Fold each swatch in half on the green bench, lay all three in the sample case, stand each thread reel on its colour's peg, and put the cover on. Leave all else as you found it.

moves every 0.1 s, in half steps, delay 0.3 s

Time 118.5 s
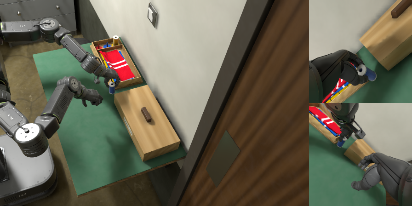C551 R466798479500600500591500541045t513511604i520568605m505568606r492534555l482533550e425748396 L485812526505600502408505462024t513481604i520444605m505445605r492465548l482466543e404764567

L471496643500532500500
L471498643500532500500
L472498640500532500500
L473498642500532500500
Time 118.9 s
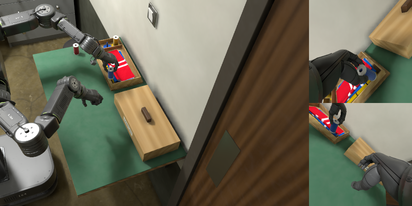C551 R465797480500600500591500541045t513511604i520568605m505568606r492534555l482533550e425748396 L481806551505600501402505481024t513481604i520444605m505445605r492465547l482465543e392761592

L473498642500532500500
L471498643500532500500
L471498643500532500500
L472500640500532500500e471516519
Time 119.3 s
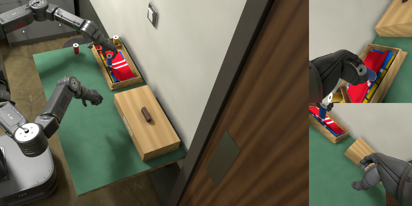C551 R465797479500600500591500541045t513511604i520568605m505568606r492534555l482533550e425748396 L478806576505600500400505501024t513481604i520444605m505445605r492465547l482465543e380764604

L473500635502532499500
L475498626502530499500
L478498603501526497500
L485498576502520499500
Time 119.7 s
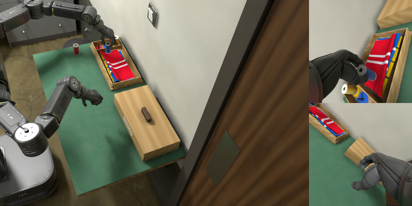C551 R465797480500600500591500541045t513511604i520568605m505568606r492534555l482533550e425748396 L474806597504600498402505517024t513481604i520444605m505445605r492465547l482465543e375767608

L490500543502512499500
L494498518
hold
hold
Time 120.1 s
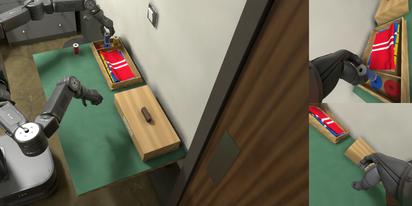C551 R465797480500600500591500541045t513511604i520568605m505568606r492534555l482533550e425748396 L471806618505600498406505533024t513481604i520444605m505445605r492465547l482465543e377768607

Lt502481495i498510497m501509497r499499500
hold
hold
hold
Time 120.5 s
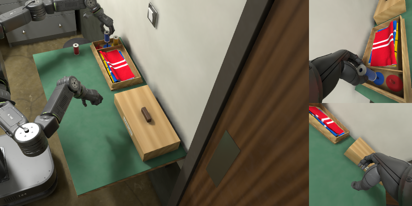C551 R465797480500600500591500541045t513511604i520568605m505568606r492534555l482533550e425748396 L471806619505600498406505535024t513481604i520444605m505445605r492464547l482465543e377768607

L497498497
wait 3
L497500499
L498504496
L500508496
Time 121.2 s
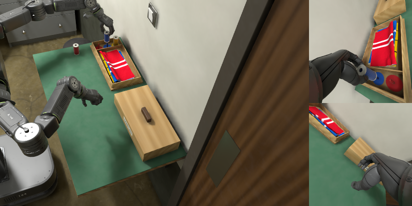C551 R465797480500600500591500541045t513511604i520568605m505568606r492534555l482533550e425748396 L471806619505600498406505535025t513481604i520444605m506444605r491464547l482465543e377768607

L498510496
L499512498
L497512499
L497512499
L497510499
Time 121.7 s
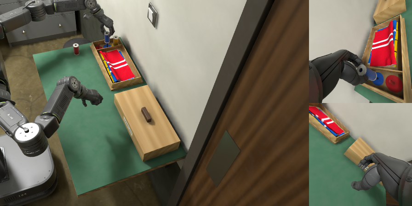C551 R465797480500600500591500541045t513511604i520568605m505568606r492534555l482533550e425748396 L471808618505600498406505535025t513481604i520444605m506444605r491464547l482465543e377769607

L497510499
L497510499
L497512499
L497512499
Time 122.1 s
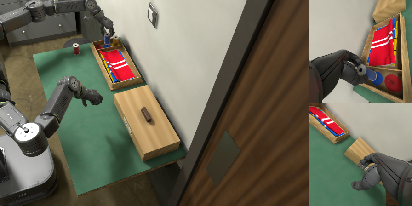C551 R465797480500600500591500541045t513511604i520568605m505568606r492534555l482533550e425748396 L471810618505600498406505535025t513481604i520444605m506444605r491464547l482465543e377770607

L497512499
L497512499
L497512499
L497512499
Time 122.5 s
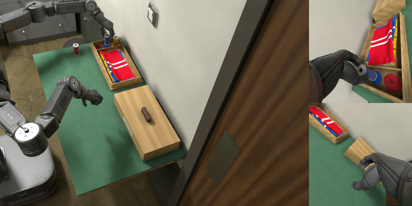C551 R465797480500600500591500541045t513511604i520568605m505568606r492534555l482533550e425748396 L471812618505600498406505535025t513481604i520444605m506444605r491464547l482465543e377772606

L497510499
L497510497
L497512497
L497512499
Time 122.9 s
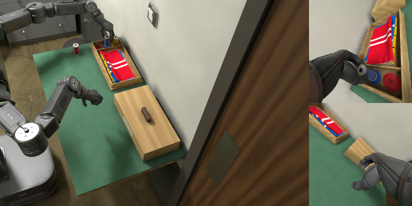C551 R465797480500600500591500541045t513511604i520568605m505568606r492534555l482533550e425748396 L471815618505600498406505535025t513481604i520444605m506444605r491464547l482465543e377773606

L497512499
L497512499
L497508499
L497504499
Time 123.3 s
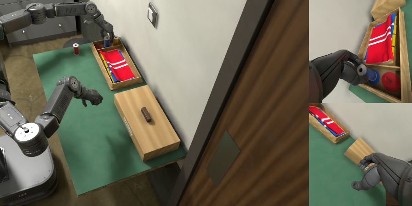C551 R465797480500600500591500541045t513511604i520568605m505568606r492534555l482533550e425748396 L471817618505600498406505534025t513481604i520444605m506444605r491464547l482465543e377774606

hold
hold
L497500499t501490498i499505499m499505499
L497496499t501500500i500500501m500501500
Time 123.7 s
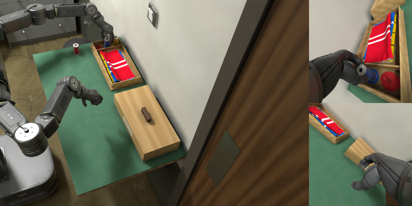C551 R465797480500600500591500541045t513511604i520568605m505568606r492534555l482533550e425748396 L471818618505600498406505535025t513481604i520444605m506444605r491464547l482465543e378774606

L497478499t500501500i500499500m500499500
L496458502t500501500i500499500m501498500
L489438505500498500500t500501500i500498500m500498500e493466509
L477432512500496500500t500502500i500497500m500497500
L444452532500490500500t499508500i500492500m500490500r500502502l500501503
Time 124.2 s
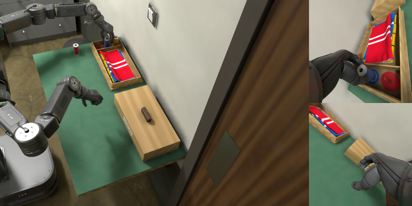C551 R465797480500600500591500541045t513511604i520568605m505568606r492534555l482533550e425748396 L471816618505600498406505535028t513483605i520442606m506443606r491464547l482465543e377773606

L414480554500484500500t499509500i500489500m500488500r500501503
L391502570498480501500t500507500r500502506l501502505
L382508576497478499500t500503500l500500503
L381510577500478500500r500500503e385500540
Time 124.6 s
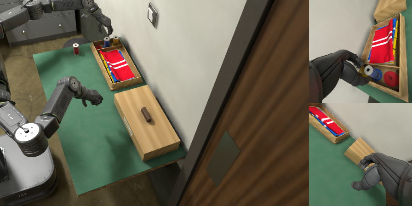C551 R465797479500600500591500541045t513511604i520568605m505568606r492534555l482533550e425748396 L466807622505600499405505531038t513488605i520437606m506436606r491465548l482465544e373769610

L380510575500476500500m499499500r500500502l500500501e388494532
L382510574500476500500r500500502l500500501
L382510576498476501500
L382512576498478501500l500500501
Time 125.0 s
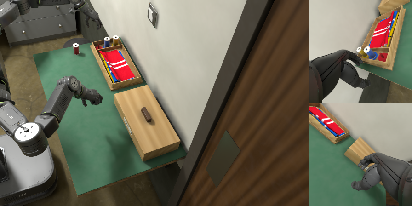C551 R465797480500600500591500541045t513511604i520568605m505568606r492534555l482533550e425748396 L444809637505600499402506517050t513492605i520430606m506429606r491466554l481466548e348769621

L382510576500478500500
L382512574500478500500
L382510576501478502500
L385510573501478502500
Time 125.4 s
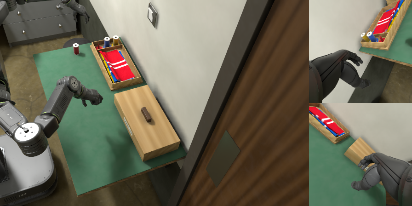C551 R465797480500600500591500541045t513511604i520568605m505568606r492534555l482533550e425748396 L424811651506600499400506503050t512492605i520430606m505429606r491466555l481466549e330769623

L394508567500478500500
L412508555500482500500
L435504541500488500500
L462502523
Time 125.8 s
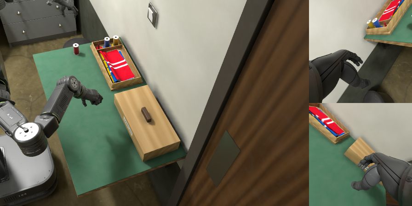C551 R465797480500600500591500541045t513511604i520568605m505568606r492534555l482533550e425748396 L407813662506600500401506491050t512492605i520430606m505429606r491466555l481466549e320769623

L482500510
L494500501501498502500
L497498499
hold
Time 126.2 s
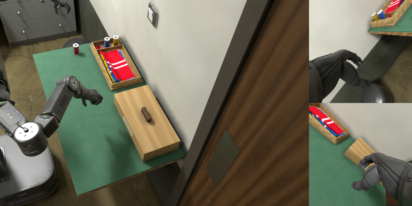C551 R465797480500600500591500541045t513511604i520568605m505568606r492534555l482533550e425748396 L396814670506600501401506484050t512492605i520430606m505429606r491466555l481466549e313768621

L499498498500500500500
B500497500
B500489500
L500496496 B500477500
